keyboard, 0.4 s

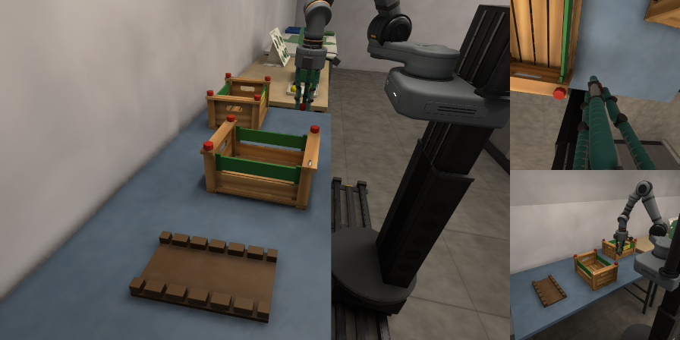R 188 356 948, -1 100 0, -67 -1 74, 27. Base. Camera 1361, 2 56 83, 100 -3 0

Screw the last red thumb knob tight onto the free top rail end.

> a5 r23 s94 q16 x27
